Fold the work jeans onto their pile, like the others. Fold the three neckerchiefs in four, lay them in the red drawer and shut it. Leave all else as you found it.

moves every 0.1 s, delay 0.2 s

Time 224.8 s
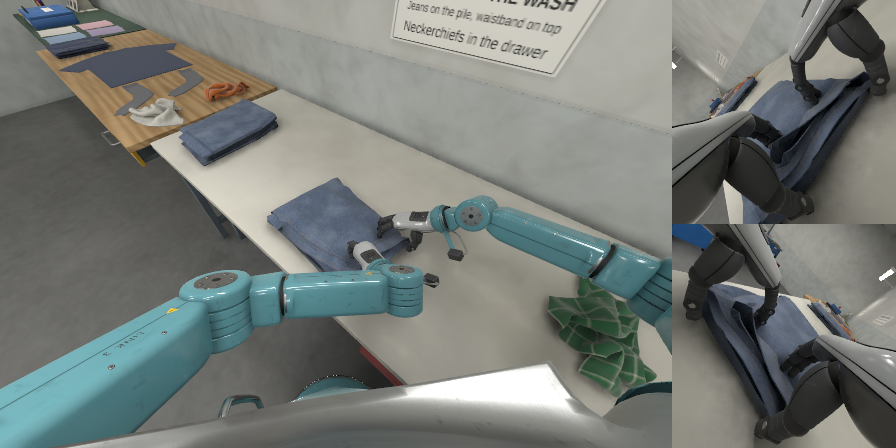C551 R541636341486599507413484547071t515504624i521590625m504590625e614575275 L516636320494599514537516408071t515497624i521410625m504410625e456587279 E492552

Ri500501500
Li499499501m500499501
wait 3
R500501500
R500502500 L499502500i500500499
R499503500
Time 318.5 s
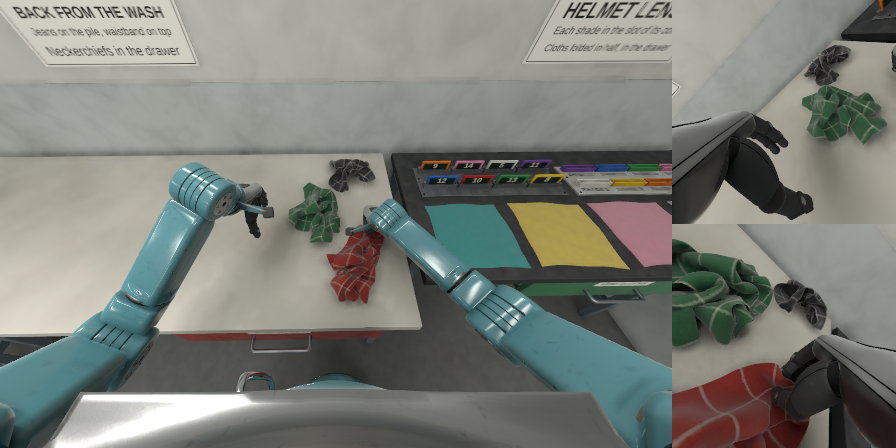C551 R525651360500600500502500600000t517543620i521558623m504560622e568599276 L453611341500600501503501400069t515495624i521411625m504410625e413600269 E500552

Rt499498501i500499500m500501501
R500505499t499496502i500501501m500501502
Rt499492503i500504502
Rt500497502m500503502
Rt501506499i500498500m500500501
Rt501513496i500494498m500498500
Rt501514495i500492497m500497499
R501505498t502518492i499489495m500495498
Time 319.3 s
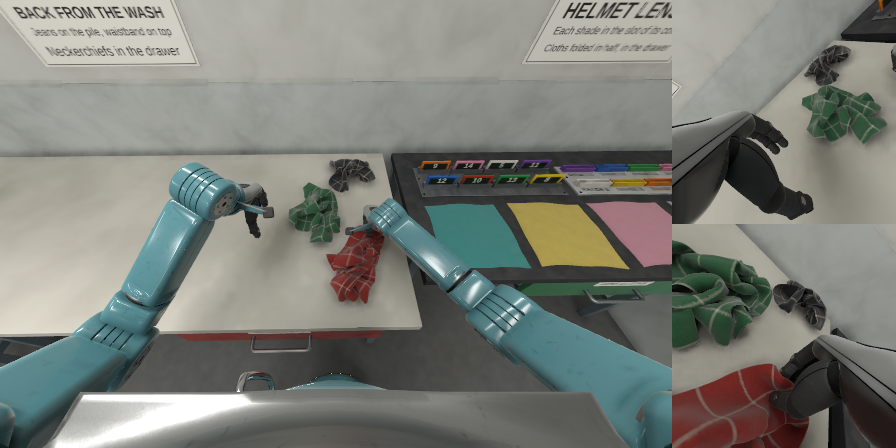C551 R525651360500600500502500600002t516541623i521556624m504559624e568599276 L453611341500600501503501400069t515495624i521411625m504410625e413600269 E500552

Rt502520491i499487495m500495498
Rt503522490i499486494m500495498
Rt503522489i500485494
Rm501495498
Rt503522489
Ri499484494m500495498
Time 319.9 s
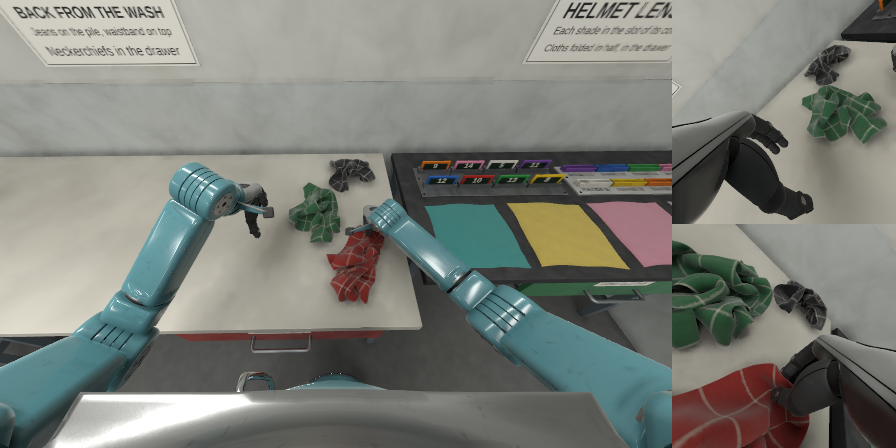C551 R525651360500600500502500600000t516543622i520556624m504556623e568599276 L453611341500600501503501400069t515495624i521411625m504410625e413600269 E500552

Rt502523489
hold
hold
Ri497484493m501496499
hold
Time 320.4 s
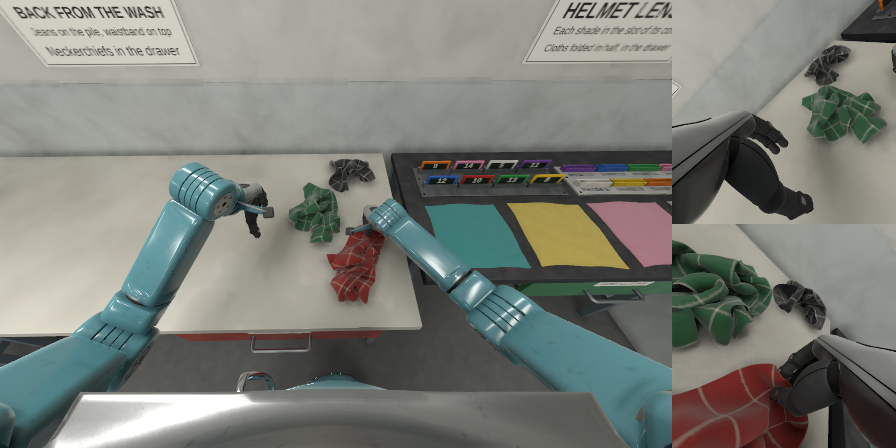C551 R525651360500600500502500600000t517543622i523556624m504554622e568599276 L453611341500600501503501400069t515495624i521411625m504410625e413600269 E500552

hold
Rt503524488
Ri500483493
hold
hold
